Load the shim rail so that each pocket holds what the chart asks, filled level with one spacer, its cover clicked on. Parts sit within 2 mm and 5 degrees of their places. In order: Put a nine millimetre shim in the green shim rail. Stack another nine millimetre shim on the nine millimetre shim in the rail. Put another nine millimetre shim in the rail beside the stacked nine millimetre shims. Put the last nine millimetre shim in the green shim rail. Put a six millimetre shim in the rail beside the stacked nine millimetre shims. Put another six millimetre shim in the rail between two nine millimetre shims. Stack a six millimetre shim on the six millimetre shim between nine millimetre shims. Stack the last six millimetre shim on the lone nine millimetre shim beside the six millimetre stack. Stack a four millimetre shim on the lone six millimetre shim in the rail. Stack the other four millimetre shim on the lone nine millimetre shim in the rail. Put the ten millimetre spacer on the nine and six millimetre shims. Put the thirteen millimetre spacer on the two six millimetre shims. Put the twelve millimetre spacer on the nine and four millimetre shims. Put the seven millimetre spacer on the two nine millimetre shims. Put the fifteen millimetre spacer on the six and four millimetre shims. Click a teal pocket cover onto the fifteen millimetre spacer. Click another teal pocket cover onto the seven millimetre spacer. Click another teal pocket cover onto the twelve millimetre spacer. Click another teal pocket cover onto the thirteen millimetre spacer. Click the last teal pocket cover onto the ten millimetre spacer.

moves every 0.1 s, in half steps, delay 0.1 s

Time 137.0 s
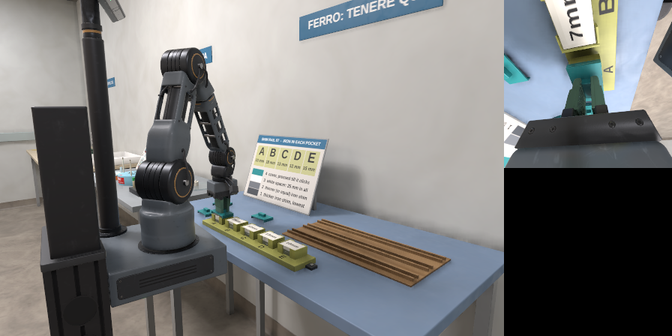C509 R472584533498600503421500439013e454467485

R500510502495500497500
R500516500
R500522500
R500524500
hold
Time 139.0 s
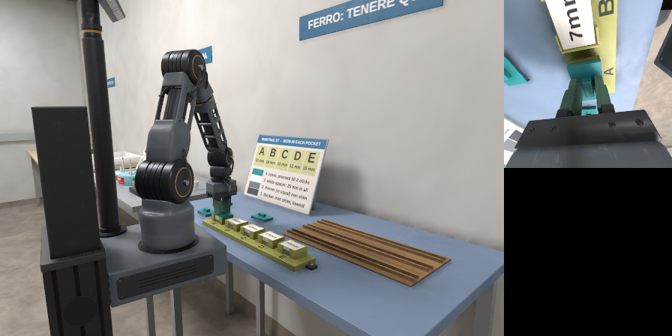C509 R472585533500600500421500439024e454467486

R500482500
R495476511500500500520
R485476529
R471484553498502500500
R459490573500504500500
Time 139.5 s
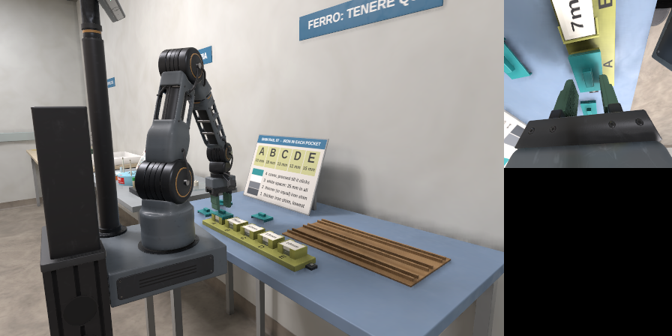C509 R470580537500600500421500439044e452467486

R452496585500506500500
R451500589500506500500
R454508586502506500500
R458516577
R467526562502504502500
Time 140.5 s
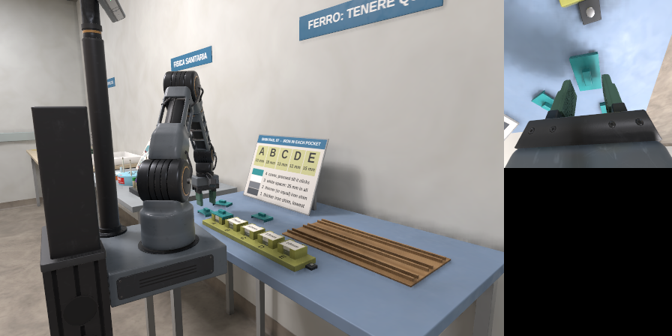C509 R453588568500600500417500444044e448479508

hold
hold
hold
hold
R502510500500502500488
R502518500
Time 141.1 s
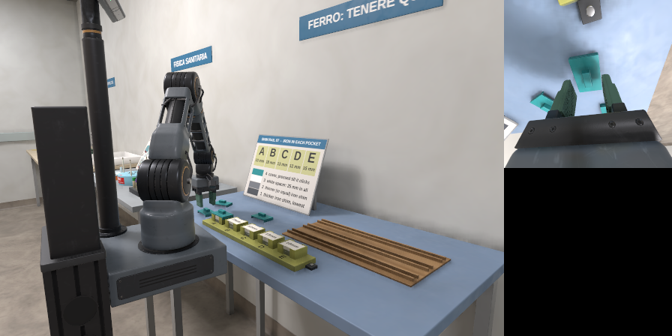C509 R453589568500600500417500445044e448479508

R502524500
R500524500
R500518498
R500510500500500498484
hold
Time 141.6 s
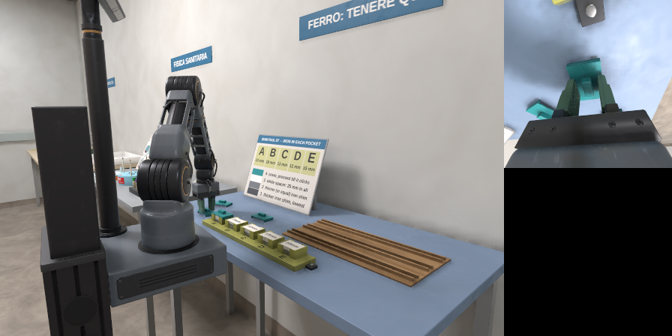C509 R453594568500600500416500445024e448482511

R500502500
hold
R500500500500500500486
hold
hold
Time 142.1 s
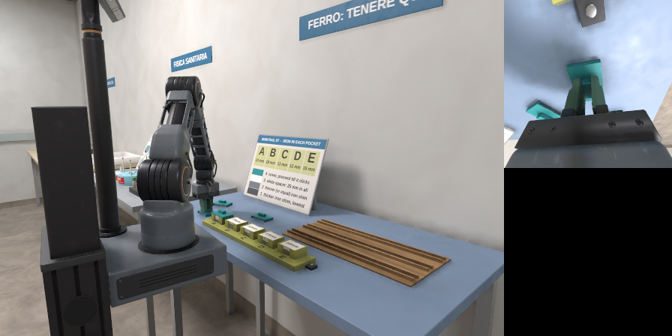C509 R453594568501600500416501445013e448482511

hold
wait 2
R500484498
R503466497
R507440489
R516424477500498502500
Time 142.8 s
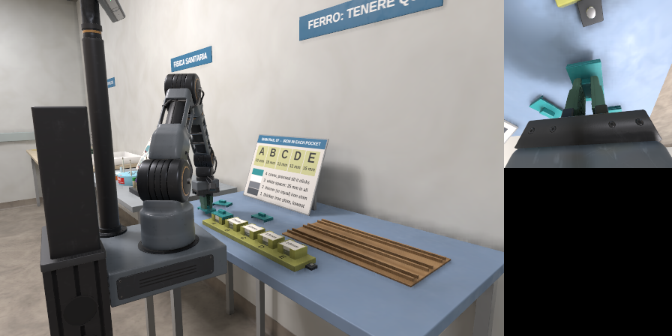C509 R454587567501600501416501445013e448478507

R529430453502496502500
R543450430
R552474417502498502500
R555490412502496502500
R555498410503496503500
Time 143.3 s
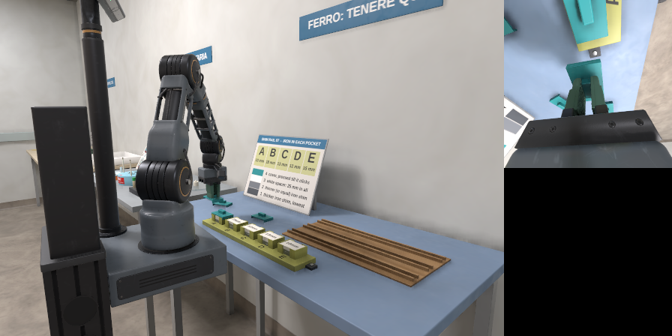C509 R465576549498600503418500443013e451468488

R555500410504496501500
R555500410502496500500
R555502412502496502500
R552504415
R548508423500498500500
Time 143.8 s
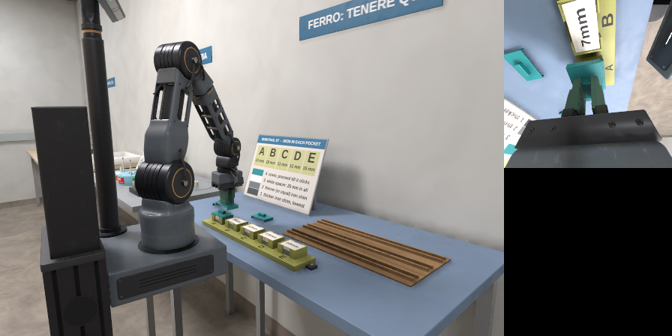C509 R479576525495600506420500440013e452464474

R539516437500498500500
R529522455500498500500
R516524473
R509520488
R503510497
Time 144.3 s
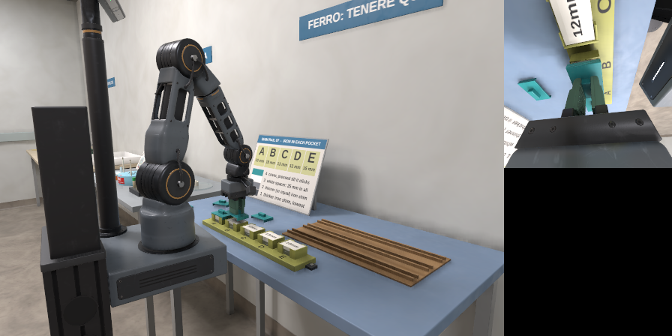C509 R486581515495600506421500439013e455464473

hold
hold
hold
hold
R500504500
R500508500
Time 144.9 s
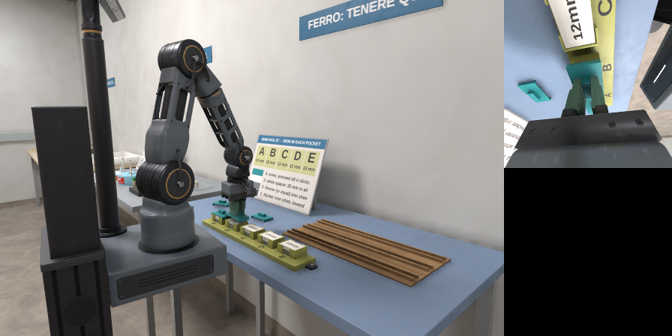C509 R486582515495600506421500439013e455464473

R500510500
R498510502
R497508503
R497506505498500498500
R497504503497500497500
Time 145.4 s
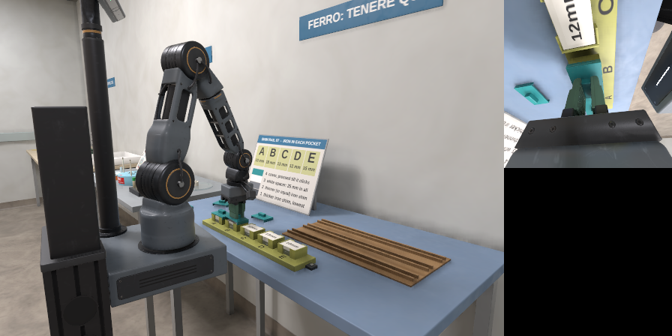C509 R485584515496600506421500439013e457465476

R498506502493500494500
R498508502493500494500
R500510502495500495500
R500516500
R500520500
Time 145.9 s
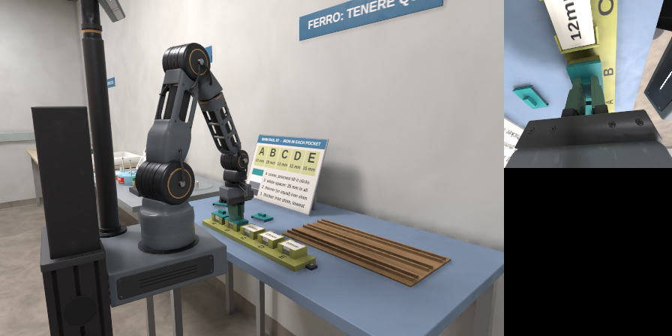C509 R485585515501600501421501439013e457465478

R500522500
hold
hold
R500512500
R500504500
R500500500
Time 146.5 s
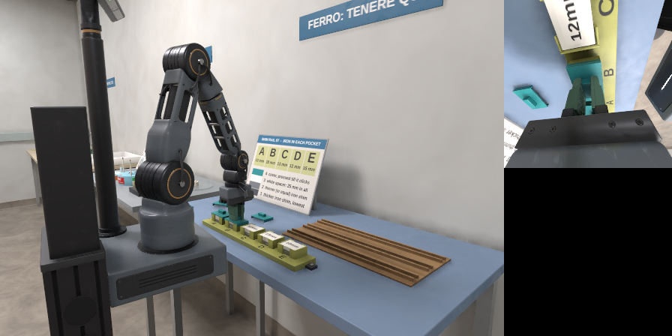C509 R485586515501600501421501439013e457466478

R500496500
hold
hold
R500496500500500500511
hold
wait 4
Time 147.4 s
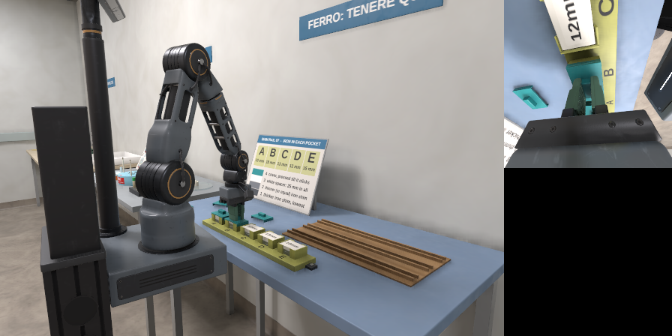C509 R485585515501600501421501439018e457465477

hold
hold
R500498500
R500488500
R503476503500500500520
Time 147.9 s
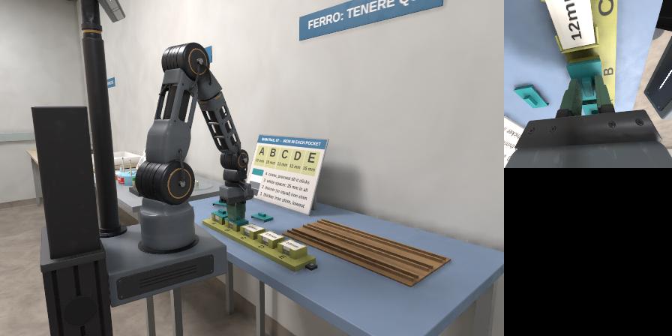C509 R485584516501600501421501439024e456465476

R514474520
R528478541
R543488565498498502500
R554494580
R558500585500498500500
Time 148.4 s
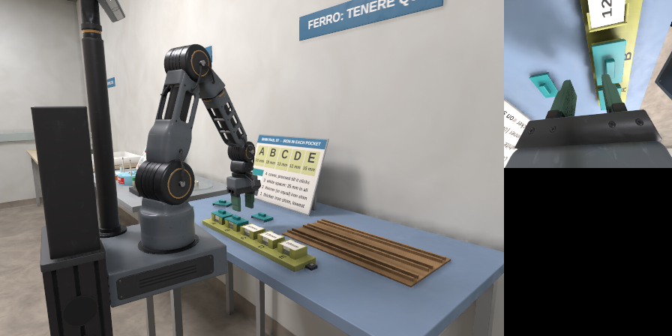C509 R494579528500600500421500438044e460467482

R557502585
R554508580
R549516573500498500500
R537526554
R525532536
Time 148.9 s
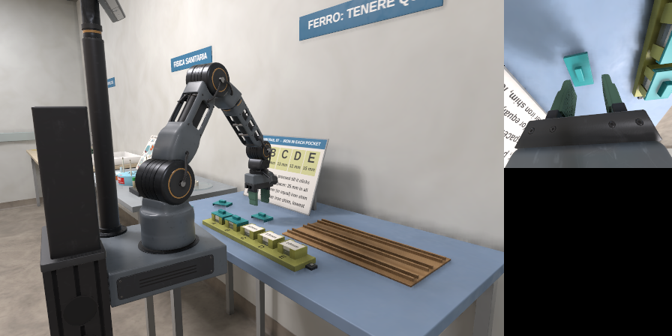C509 R507582548500600499422499437044e470477497

R512528519
R505520507
hold
R500504500
hold
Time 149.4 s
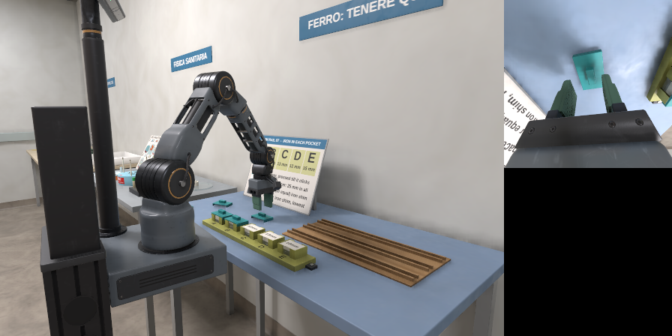C509 R509587551500600500422500437044e473480500

hold
hold
R497510495500498500488
R494520490500496500500
R495528493
R498528498
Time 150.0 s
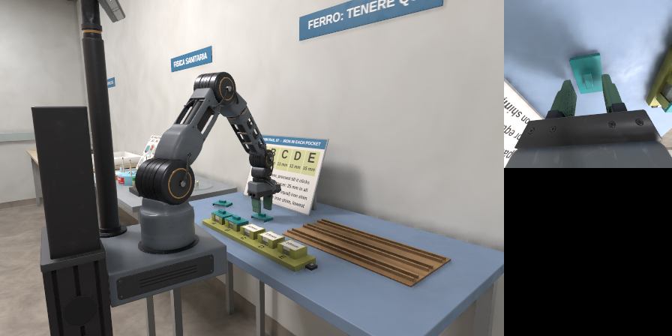C509 R508590550500600500423500436038e473481501

R500524500500500500482
R500516500
hold
hold
R500500500502500500486
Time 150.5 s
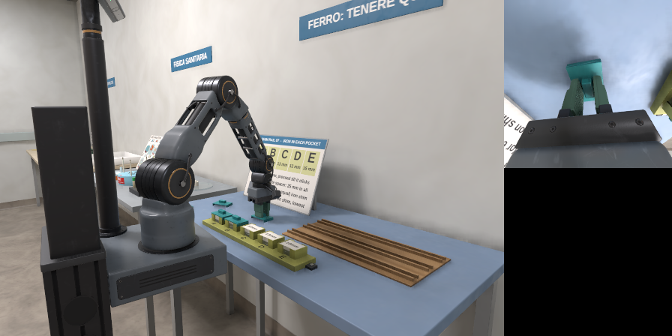C509 R508594550500600500423500436020e474483503

hold
R500500498500500500500
hold
R500500500
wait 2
R500484500
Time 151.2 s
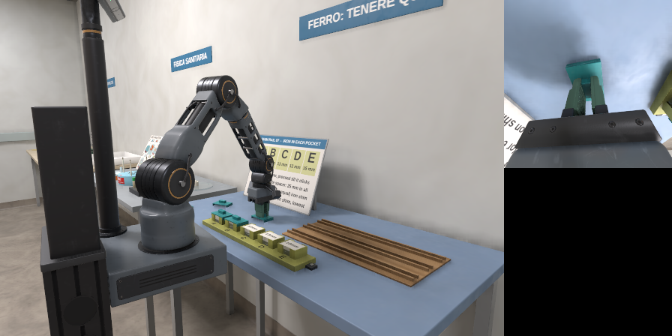C509 R508594549500600500423500436013e474483502

R500464498
R497438487
R495422470502500500500
R491430442502502502500
R487450415502502502500
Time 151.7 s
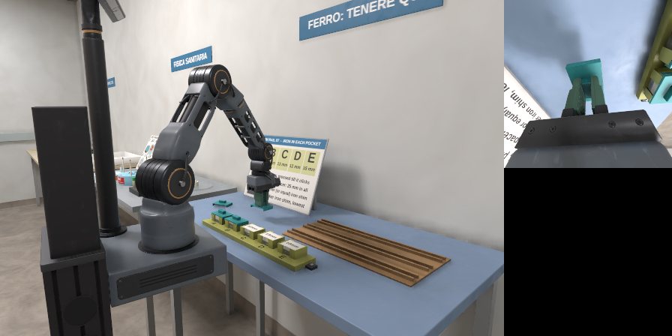C509 R507579543500600501423501436013e468474492

R483474402503502503500
R483490396503502503500
R481500393503502505500
R481502393501502504500
R484504398502502502500
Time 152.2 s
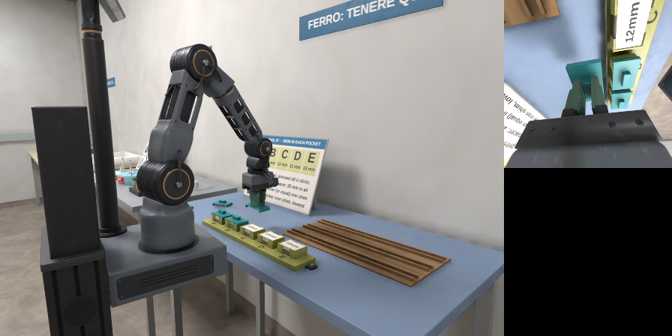C509 R502576516497600505422501438013e460465474

R485508406502502502500
R486516425
R490522444
R495524468500500500500
R497520485
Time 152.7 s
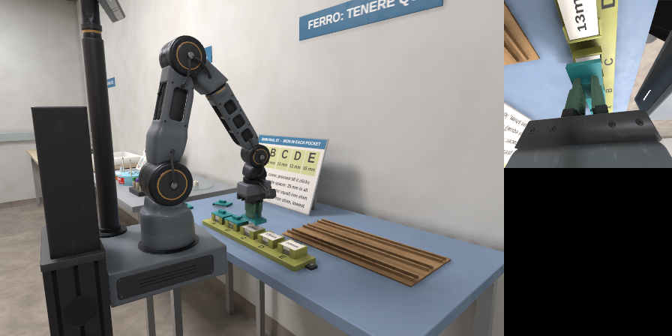C509 R499580498496600507421501439013e457464468

R499510496
hold
hold
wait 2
R500504500
R500508502500502502500
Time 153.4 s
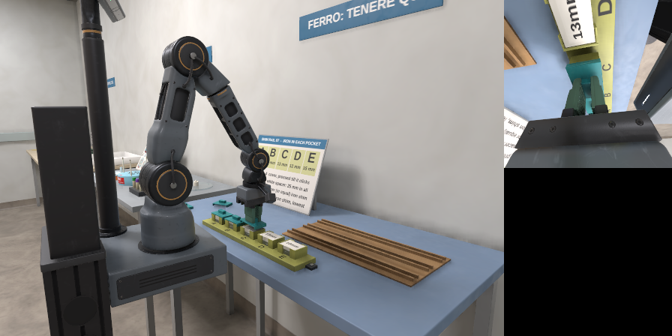C509 R499581497496600507421501439013e458464468

R500512502
R500512500
R498508502
R497506505498500498500
R497506505495500495500
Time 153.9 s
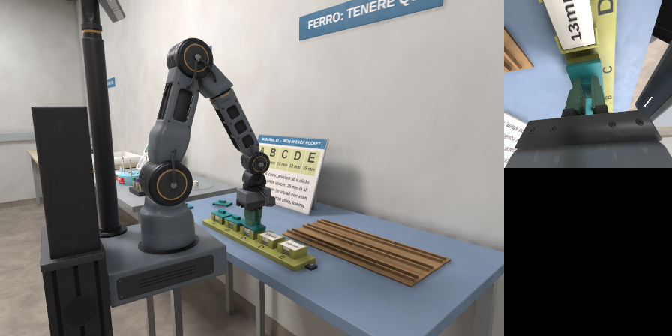C509 R499584498495600506421500439013e461465470

R498506502493500494500
R500508502493500494500
R500510502495500497500
R500516500
R500522500
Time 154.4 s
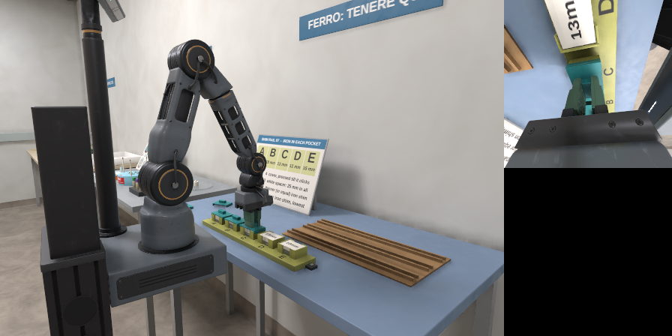C509 R498586498500600500421500439013e461465472

R500522500500500500500
R500522500
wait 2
R500512500
R500504500
R500500500
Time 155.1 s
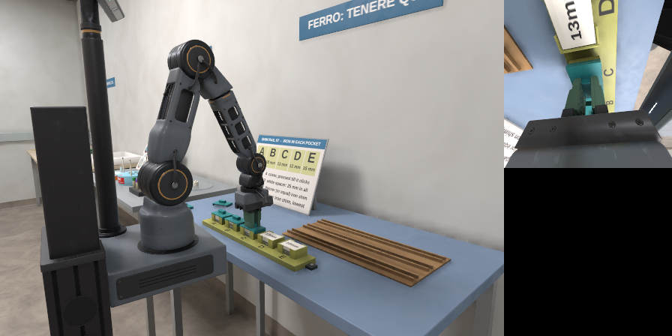C509 R498586498500600500421500439013e461465472

R500496500
hold
hold
R500496500500500500511
hold
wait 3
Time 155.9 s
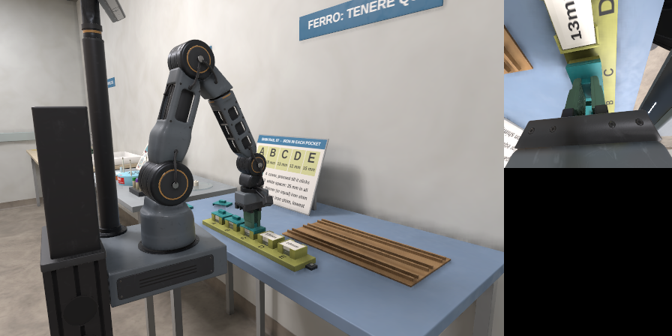C509 R499585498500600500421501439020e461465472

hold
R500498500
R500486500
R499474506
R490472533500498500500
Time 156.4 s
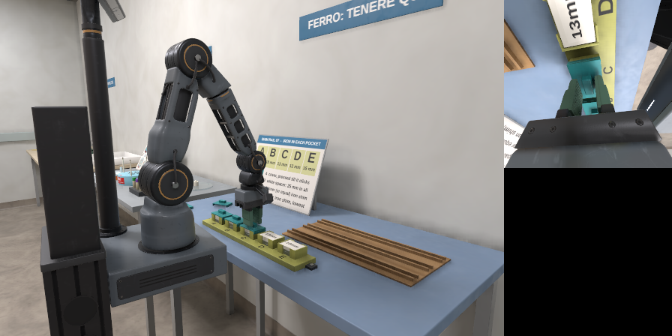C509 R498582499500600500421501439024e458464470

R482478561500496500520
R474488586500494502500
R469496600500492502500
R468500605500490500500
R466502605502488500500
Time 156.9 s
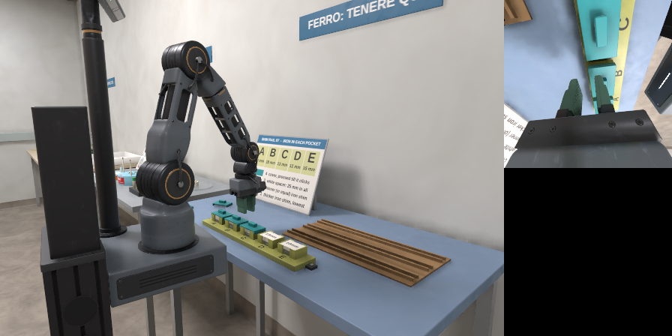C509 R492579521500600500425500434033e457465477

R468502605502488500500
R468502605500488500500
R468502605500486500500
R468502605502486500500
R468502605502486502500
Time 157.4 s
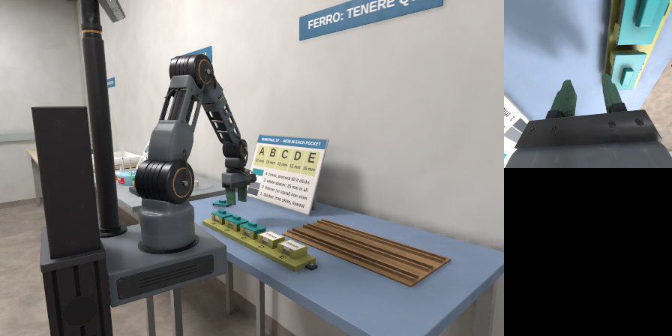C509 R483579549501600500433500426044e458471493

R468500605502486502500
R468502605502486500500
R468502603502488500500
R468502603500488500500
R468504605500488500500
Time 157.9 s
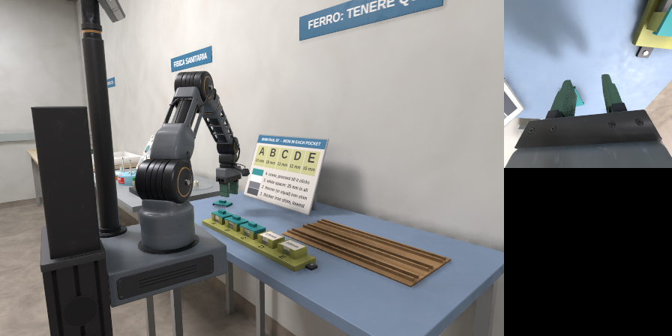C509 R474579577500600500442500418044e457482509

R471510600502490500500
R473516590502492500500
R480526569502494500500
R485534548500496500500
R492532525
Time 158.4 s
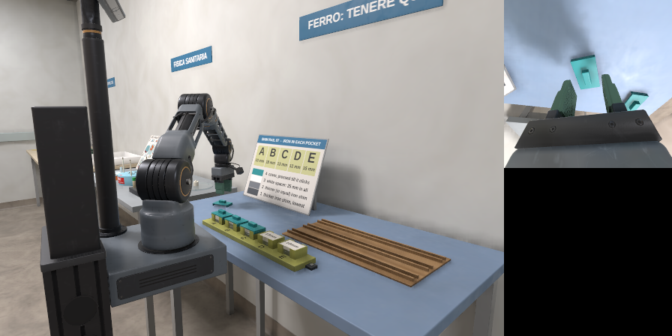C509 R468584598500600500448500414044e455497523

R498522510
R502510502
R502504500
hold
hold
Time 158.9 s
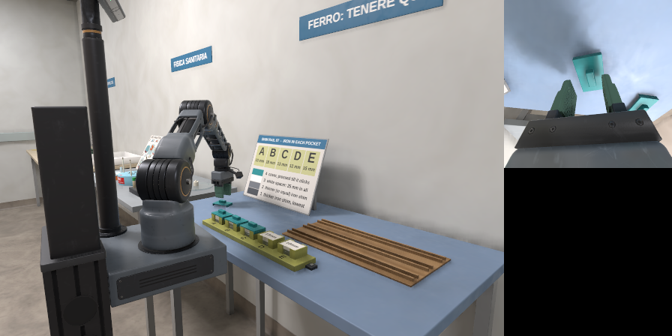C509 R468587599500600500448500414044e455499525

hold
R497510497502498500488
R493520494502496500500
R493526496
R498528500
R500522500500500500484
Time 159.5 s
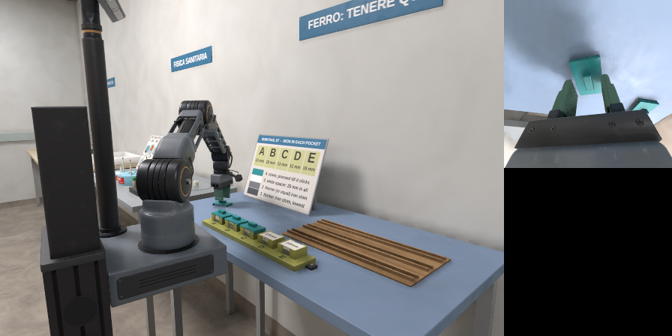C509 R466591598500600501450500414032e454501526

R500514498
hold
hold
R502500500500500500486
hold
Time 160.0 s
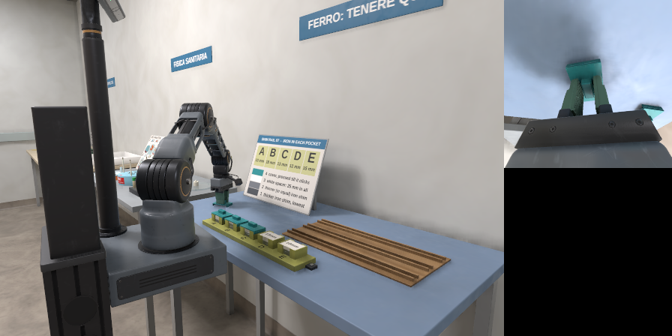C509 R466594598500600500450500414016e455501526

hold
R500500500
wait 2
R500484500
R500462498
R506434485500502500500
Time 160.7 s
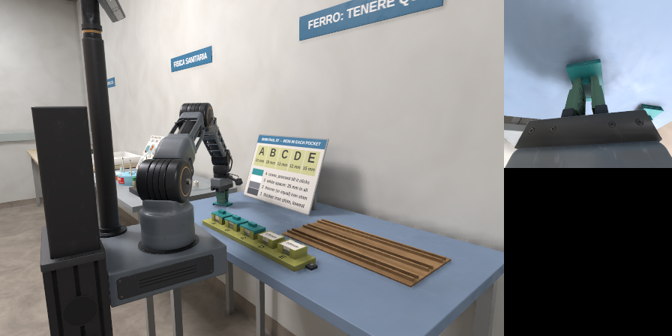C509 R467592598500600501450500414013e454499525

R513420468500504500500
R524430440500506500500
R532454415500506502500
R537476400500508502500
R540492398500508502500
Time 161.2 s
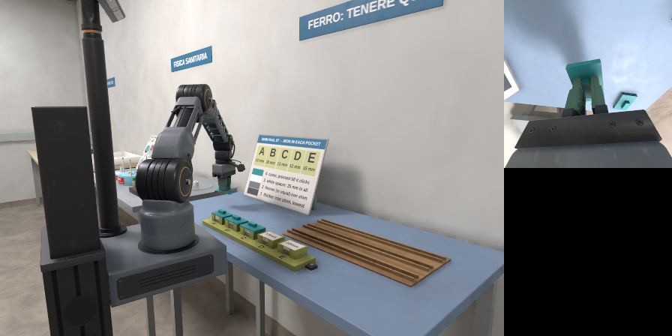C509 R472576584499600502446501416013e456482510

R540500396500510502500
R540500396500510502500
R540500396500510500500
R541500394500512500500
R541500394500512502500
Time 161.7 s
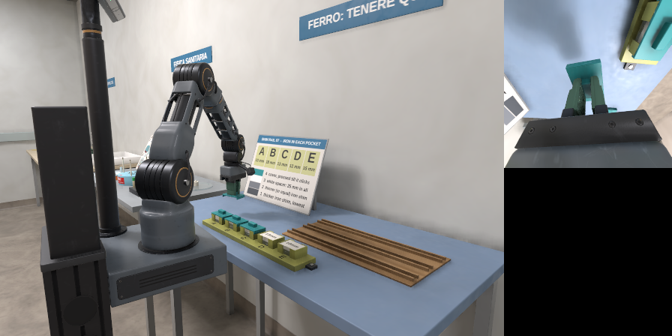C509 R483576556498600503438501421013e459471493

R540500396502510502500
R540500396502510502500
R541500394500512500500
R542500397500512500500
R542500399500510502500
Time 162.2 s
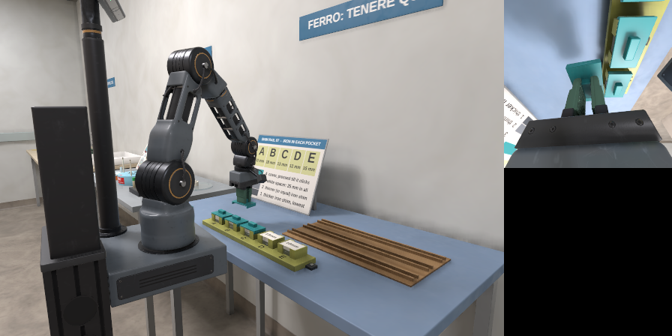C509 R493576528497600505430501428013e459466478

R540500396500510502500
R541500394500510502500
R541500394500510500500
R542502397500510500500
R539504400498508500500
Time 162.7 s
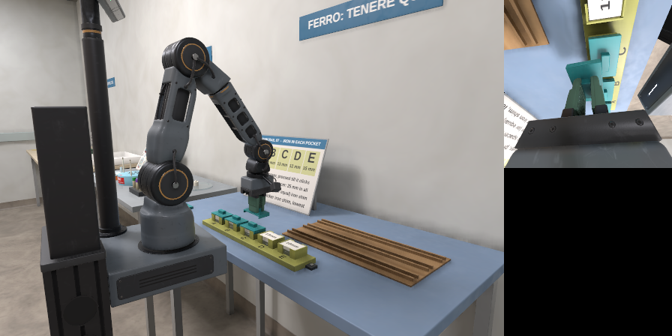C509 R504576501496600507424501435013e458464467

R538508406498506502500
R530514425
R523522444500504500500
R513522468
R507520485
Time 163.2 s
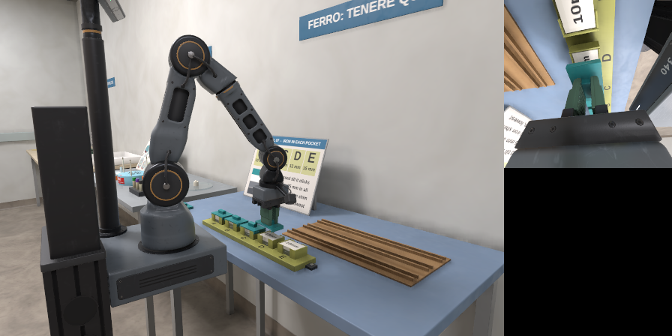C509 R512579481495600507421500439013e463465464

R503512495
hold
hold
hold
hold
R500504502
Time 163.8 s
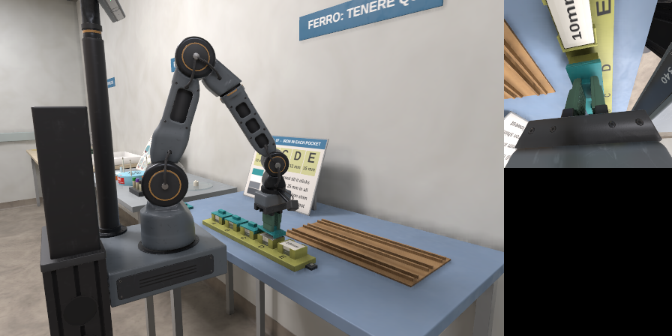C509 R512581480495600507421500439013e464465464

R500508502
R502510502
R500510500
R498508502
R497506503498500500500
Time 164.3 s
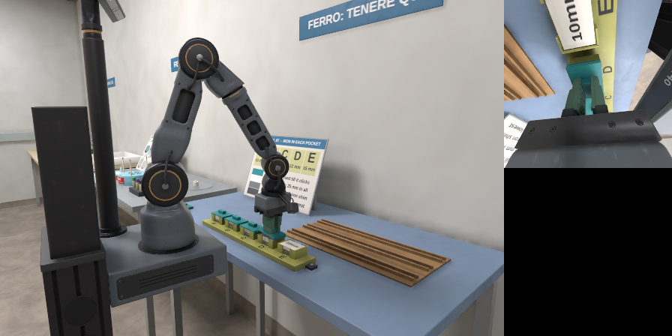C509 R512584480495600507421500439013e466466465

R497506505495500497500
R499506504491500494500
R500508502493500494500
R500510502495500495500
R500516500
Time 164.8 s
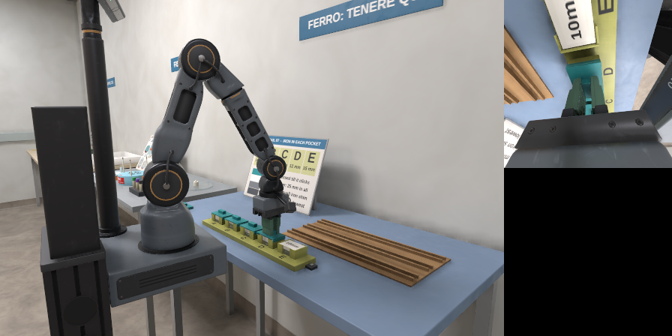C509 R512585481500600500421500439013e467466466

R500522500
R500524500
hold
hold
R500512500
R500504500
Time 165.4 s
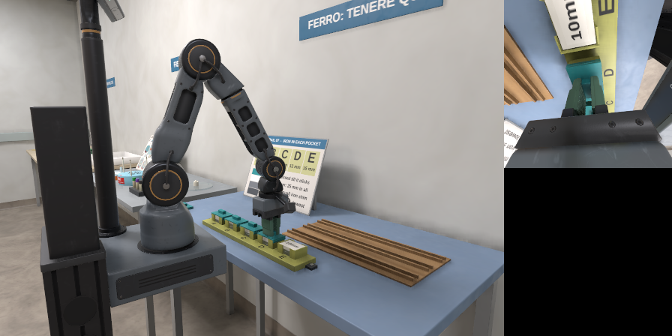C509 R512586481500600500421501439013e467466467

R500500500
R500496500
hold
hold
R500496500500500500511
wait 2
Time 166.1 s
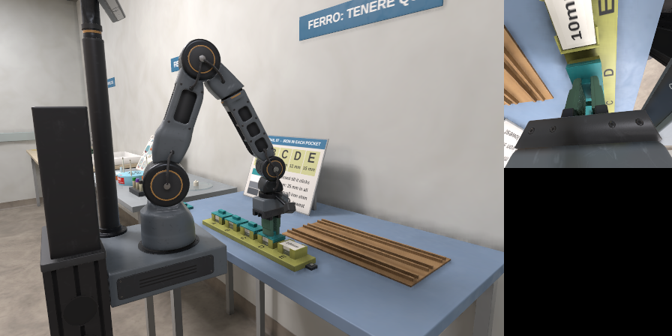C509 R512586481500600501421501439017e467466466

hold
R500498500
R498484502
R494472507
R474472531
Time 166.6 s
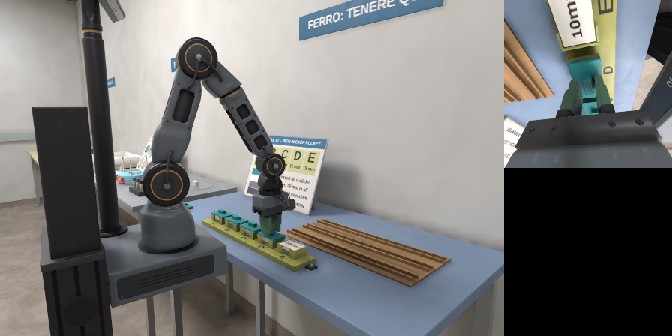C509 R511582481500600501421501439024e463465466

R454480559500500502520
R439490580
R430496589500500500500
R428500592
R428500592
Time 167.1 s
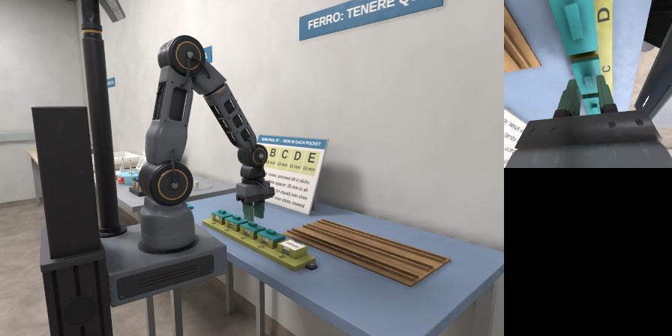C509 R496579502501600499421500439038e455463469

R428500592
R428502592
R428502592
R428500592
R428500592502502502500
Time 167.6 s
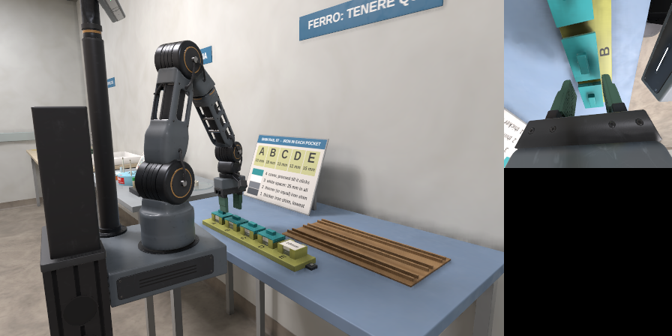C509 R477579526501600499421500439044e452465477

R428502592
R427502594
R427502594
R428502592
R428502592
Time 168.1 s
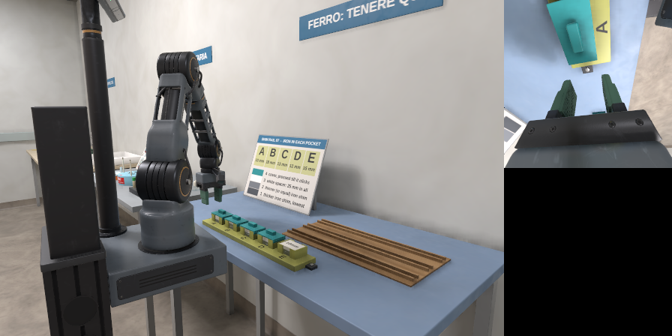C509 R458579550500600499420500440044e448469492

R427500594
R428502592
R428502592
R430502593
R430508589
